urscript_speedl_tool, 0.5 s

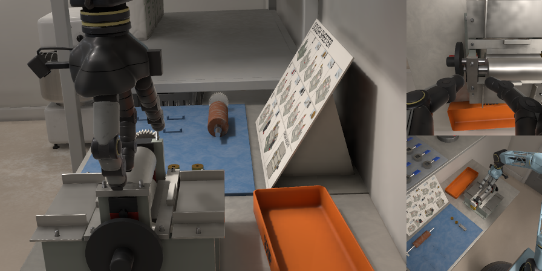R -121 301 718, 1 100 0, 9 0 100, 33, tips 0 -28 176, 30 122 159, 0 28 179, -30 124 157. Camera 503, -1 35 94, 100 4 0

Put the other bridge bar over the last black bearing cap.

speedl(in_tool([0.032, 0.182, -0.071, 0.01, 0.00, 1.20]), a=5)
rq_move(200)
set_thumb([0.000, 0.000, 0.000])
set_index([0.000, 0.000, 0.000])
set_middle([0.000, -0.003, -0.001])
set_ring([0.000, 0.000, 0.000])
